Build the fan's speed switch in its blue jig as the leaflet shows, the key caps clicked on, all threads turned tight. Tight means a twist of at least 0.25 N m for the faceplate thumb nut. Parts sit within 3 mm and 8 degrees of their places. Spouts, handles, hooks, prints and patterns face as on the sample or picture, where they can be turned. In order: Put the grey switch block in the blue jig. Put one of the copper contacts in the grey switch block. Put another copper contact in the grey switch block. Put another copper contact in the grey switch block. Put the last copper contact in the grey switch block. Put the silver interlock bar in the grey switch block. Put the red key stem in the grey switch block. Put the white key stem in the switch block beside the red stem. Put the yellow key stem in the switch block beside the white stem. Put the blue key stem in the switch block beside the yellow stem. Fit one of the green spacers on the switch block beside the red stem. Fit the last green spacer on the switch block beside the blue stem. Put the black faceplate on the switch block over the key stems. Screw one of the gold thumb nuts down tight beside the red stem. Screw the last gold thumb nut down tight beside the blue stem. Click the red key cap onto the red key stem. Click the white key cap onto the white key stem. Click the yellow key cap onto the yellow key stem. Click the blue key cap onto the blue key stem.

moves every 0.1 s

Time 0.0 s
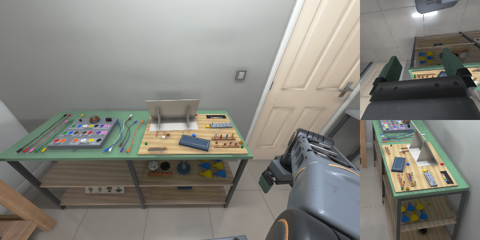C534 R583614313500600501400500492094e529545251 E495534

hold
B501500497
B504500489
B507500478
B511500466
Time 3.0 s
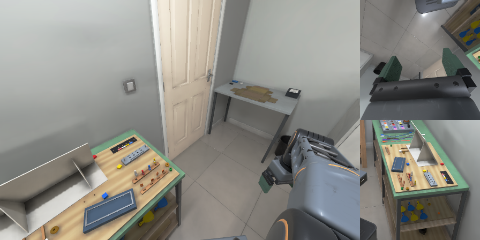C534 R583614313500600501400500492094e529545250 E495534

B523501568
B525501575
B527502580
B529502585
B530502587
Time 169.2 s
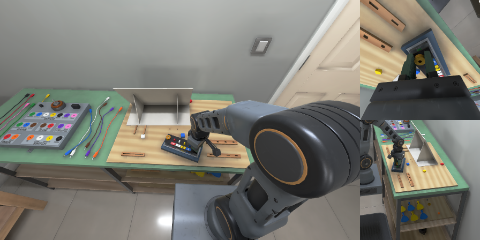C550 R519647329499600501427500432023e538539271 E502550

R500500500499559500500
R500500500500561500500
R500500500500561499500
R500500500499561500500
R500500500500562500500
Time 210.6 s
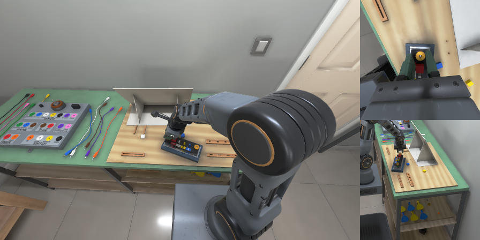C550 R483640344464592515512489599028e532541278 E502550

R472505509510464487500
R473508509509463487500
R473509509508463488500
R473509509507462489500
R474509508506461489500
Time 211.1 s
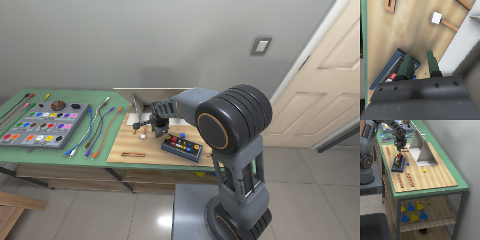C550 R468645348478597509444480580032e521546288 E502550

R474509508505461489500
R473509509503462490500
R474510509502462490500
R474511509501461491500
R474514508500461491500
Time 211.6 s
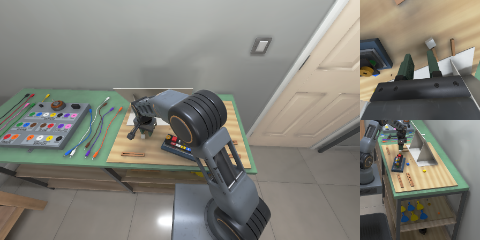C550 R454650353492600503403492522032e508556297 E502550

R475516508499463492500
R481518506499473494500
R489516504500484497500
R495510502
R499503501500498500500
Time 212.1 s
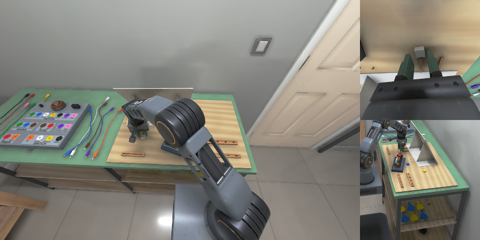C550 R447657355500600501401500487032e499567302 E502550

hold
hold
R500504500
R499509500
R499511500
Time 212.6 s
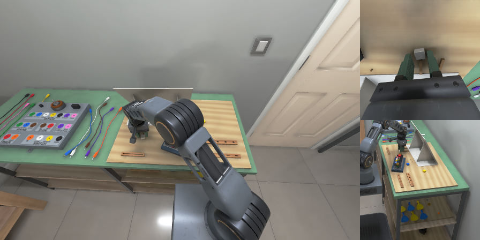C550 R447660355500600500401500487032e499568303 E502550

R499508500
R500505500
R500504500
hold
hold
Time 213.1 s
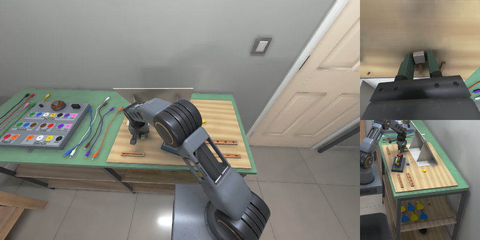C550 R447662355500600501401500487032e498569303 E502550

R500499500500500501468
hold
R501500500500500500500
hold
hold
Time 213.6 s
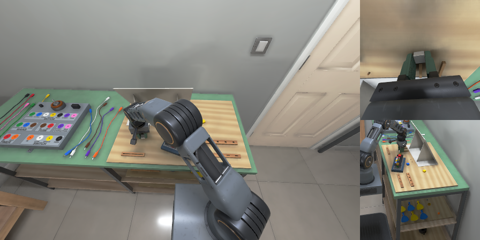C550 R447662355499600501401499487021e498569303 E502550

hold
hold
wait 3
R500492500500501500500
R502482499500504500500
R507471498500516500500
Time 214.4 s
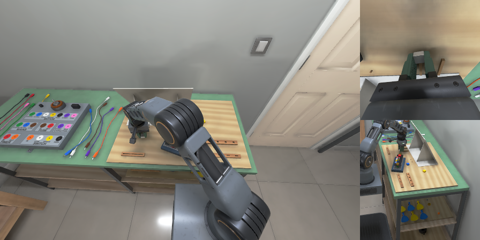C550 R447659355499600501401499489021e499567302 E502550

R514466495500529500500
R522468493500537500500
R529476490500539500500
R534484489500540500500
R536490488500541500500
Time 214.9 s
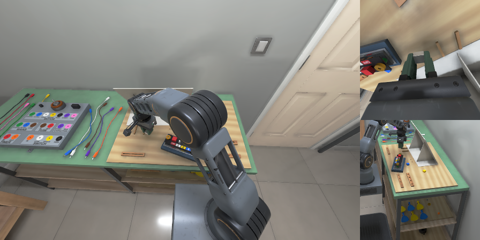C550 R460645351499600501414499550021e509555295 E502550

R536493487499541500500
R537494487499541500500
R537495488500541500500
R537495488500540499500
R537495488500540499500
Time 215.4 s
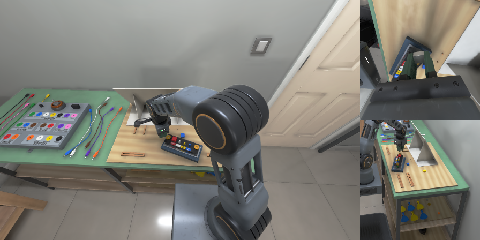C550 R479642344499600501471499596021e521546287 E502550

R537495487500540500500
R538496487500539500500
R537498487499536500500
R530501490499525500500
R520504493500513499500
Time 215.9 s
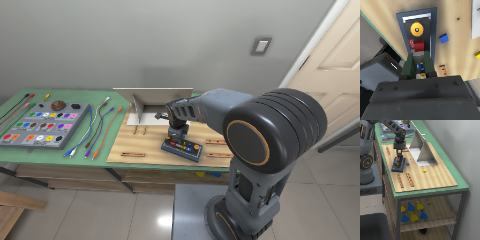C550 R497640338498600501534500594021e531541278 E502550

R510504497500505499500
hold
hold
hold
R500503499
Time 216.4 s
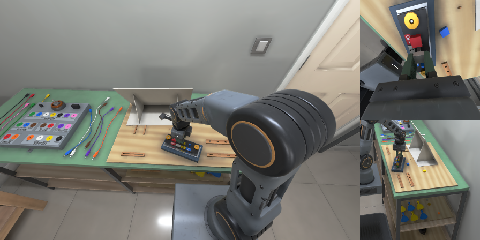C550 R500642337499600501538500592021e532541277 E502550

R500505499
R500506500
R499505500
R500506500
R500507500
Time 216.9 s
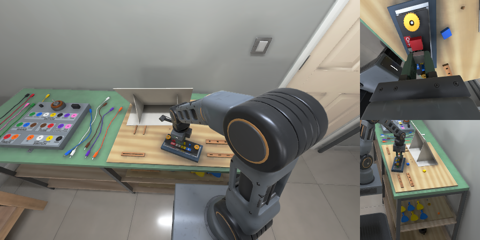C550 R500645337499600501538500593021e531541279 E502550

R500506500
R500502500
hold
hold
R500502500
R500504500
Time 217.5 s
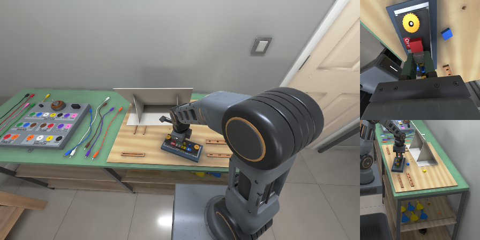C550 R500646337499600501538500593021e531541280 E502550

R500505500
R500505500
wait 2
R500502500
R500500500500500500510
R500500500500500500507
hold
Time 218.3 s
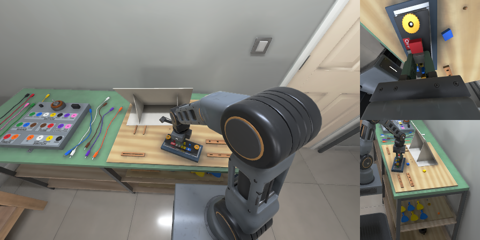C550 R500647337499600501538500593021e530542280 E502550

hold
hold
hold
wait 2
R500492500
R502485500
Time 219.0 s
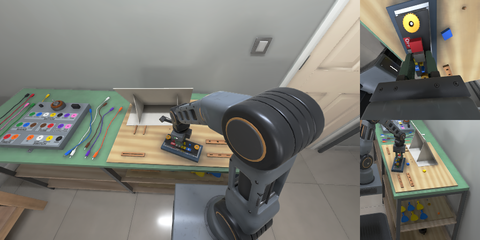C550 R500645337499600501538500593028e531541279 E502550

R509485502500501500500
R519491506500503500505
R535499512500509500500
R549507515500516500500
R557513519500521500500
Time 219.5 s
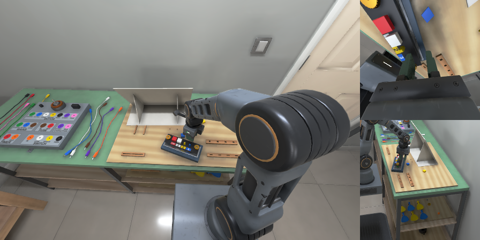C550 R517643342499600501553500585029e535540278 E502550

R560516523500523500500
R558517529500524499500
R552517536500524499500
R534516544500522499500
R515514549500520500500
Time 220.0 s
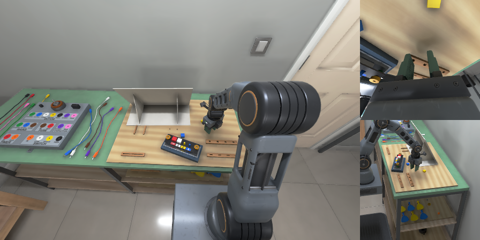C550 R541651360499600500582501557033e541546294 E502550

R496513552500519499500
R485512550500518499500
R484512537500512499500
R489510523501506500500
R495506511
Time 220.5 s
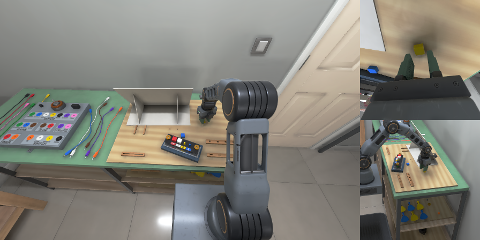C550 R536657379499600500593501537033e540557311 E502550

hold
hold
hold
R500505501500498500500
R500509501500496500500
R500511501
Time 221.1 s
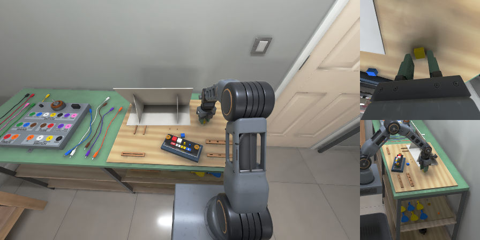C550 R536659380499600501592501540033e539559312 E502550

R500508500500498500500
R501506500
R501504500
R500502500
hold
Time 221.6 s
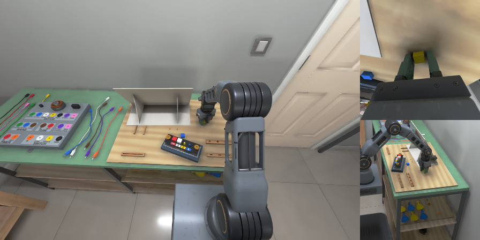C550 R536662380499600501591501541033e539560314 E502550

R500500500500500500468
hold
hold
hold
hold
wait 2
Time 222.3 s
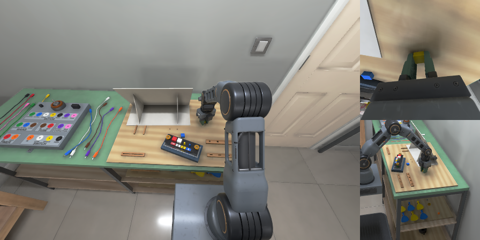C550 R536662380499600501591501541020e539560314 E502550

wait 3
R501494498
R504489493500499500500
R511486481500496500500
R518486469500491500500
R522487458500486500500
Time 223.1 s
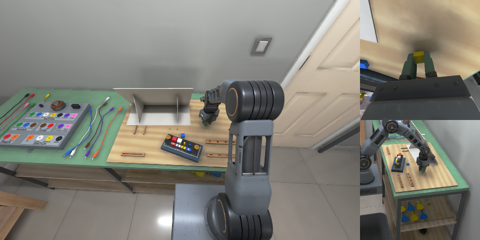C550 R540657373499600501588500547020e541554307 E502550

R518488452500483500500
R502486452499482500500
R484483454499481500500
R466482461499481500500
R454481467500480500500
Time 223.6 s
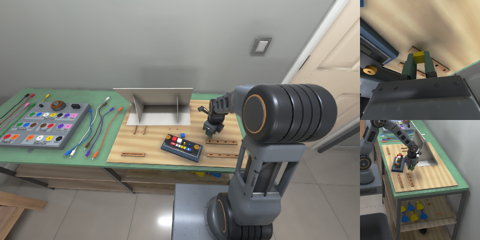C550 R538649349499600501569500573020e541543286 E502550

R448482472500479500500
R446483476499480500500
R449486479499483500500
R455489482500486501500
R467495486500491501500
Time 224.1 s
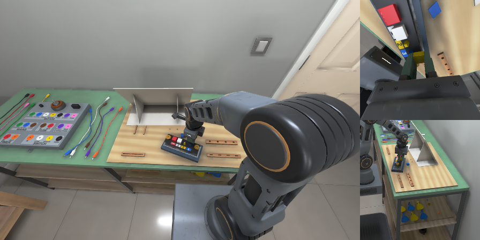C550 R512641337500600501541499591020e536539274 E502550

R479500492
R489502497499499500500
hold
hold
hold
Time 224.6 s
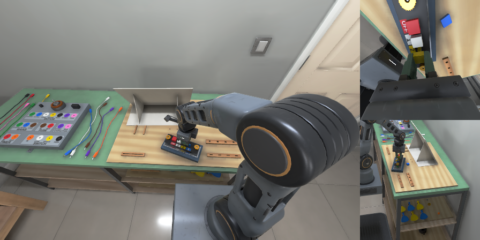C550 R506641334499600500538500593020e535540274 E502550

R500503500
R500505500
R500506500
R500506500
R500507500
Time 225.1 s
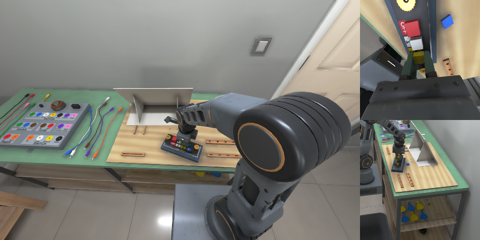C550 R506644334500600500538500592020e534540276 E502550

R500507500
R500505500
hold
hold
hold
R500502500
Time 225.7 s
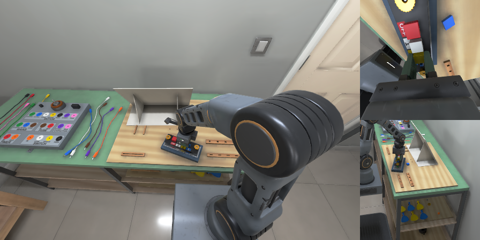C550 R506646334499600500538500592020e533540277 E502550

R500504500
R500505500
R500505500
hold
R500504500
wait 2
R500502500
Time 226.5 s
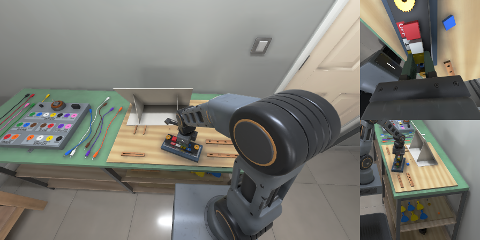C550 R506647334499600500538500592020e533540278 E502550

R500500500500500500510
R500500500500500500507
hold
hold
hold
hold
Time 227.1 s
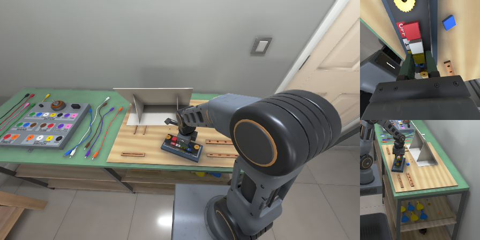C550 R506647334499600500538500592027e533540277 E502550

hold
hold
R500493501
R500487503500499500500
R500486512500494499500
R500491523500489497500
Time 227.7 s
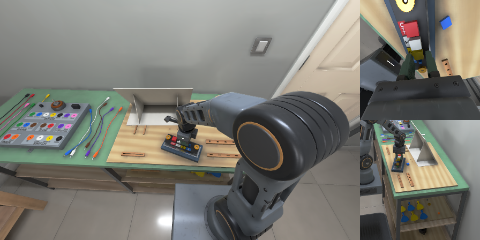C550 R506643337500600501535500594027e534540277 E502550

R499501535500483494500
R499512542499478493500
R499524538499477493500
R500530528499479494500
R501526514499486496500
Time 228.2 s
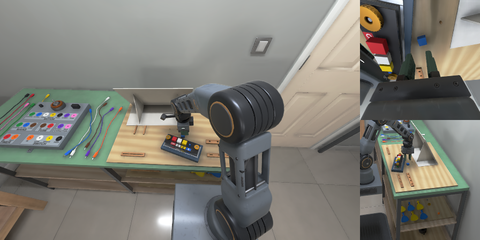C550 R506650354511599501500499600027e527547294 E502550

R501519506500494498500
R500509501
hold
R500500500500499500500
hold
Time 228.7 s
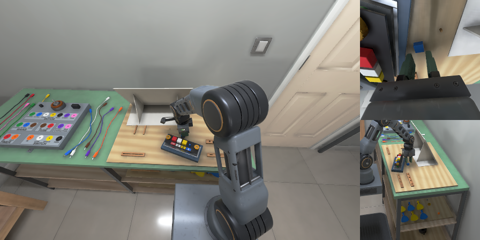C550 R506655356513599501494500600027e525550297 E502550

R500500500500500500500
R500501500
R500506500
R500511500
R499513500
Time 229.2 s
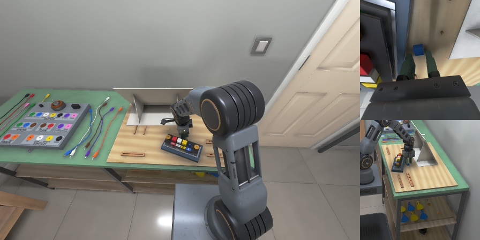C550 R506658356513599501494500600027e524551299 E502550

R499512500
R500508500
R500505500
R500502500
hold
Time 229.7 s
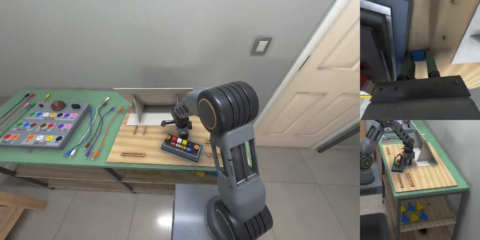C550 R506662356513599501494500600027e523552301 E502550

hold
R500500500500500500473
hold
hold
hold
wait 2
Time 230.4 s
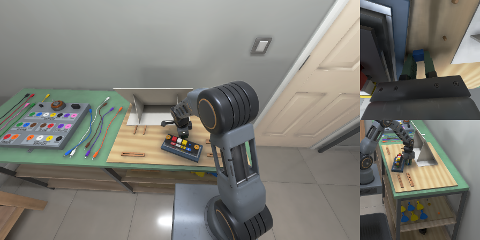C550 R506662356513599501494500600020e523552301 E502550

hold
hold
R500492500
R501483499500502500500
R502471495500508500500
R504463488500514500500
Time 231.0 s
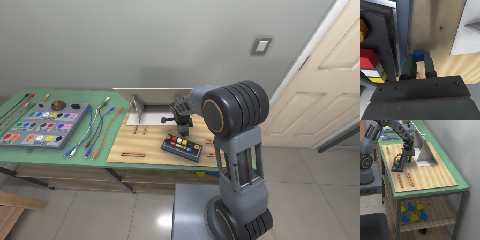C550 R506653354513599500501499600020e525549297 E502550

R508461474500519500500
R512467462500521500500
R514477456500521500500
R514487457499518499500
R511496467499512499500
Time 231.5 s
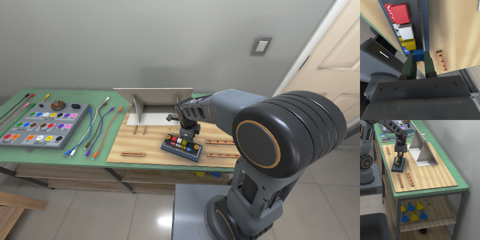C550 R512640335512599496535499594020e534540277 E502550

R507502480499506500500
R503504492
R501502498
hold
hold
R500503500
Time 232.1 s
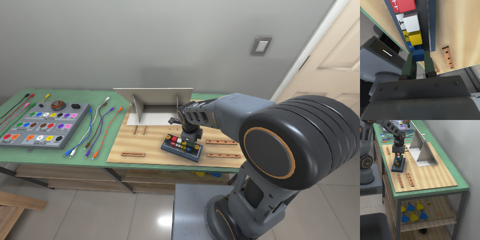C550 R514641331512599495538500593020e535539273 E502550

R500505500
R500506500
R500506500500501500500
R500507499
R500507499
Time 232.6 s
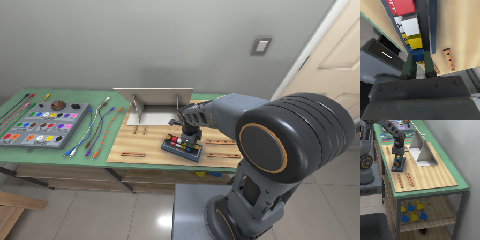C550 R514644331512599495539500592020e534540275 E502550

R500505500
hold
hold
hold
R500501500
R500504500
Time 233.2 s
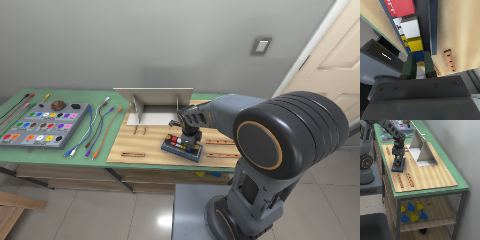C550 R514646331512599495539500592020e534540276 E502550

R500505500
R500505500
hold
hold
R500502500
R500500500500500500510
R500500500500500500507
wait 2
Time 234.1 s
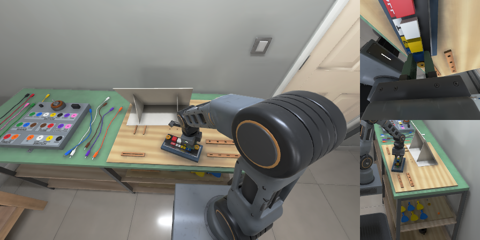C550 R514646331512599495539500592020e534540277 E502550

hold
hold
hold
hold
R500494500
R500486500
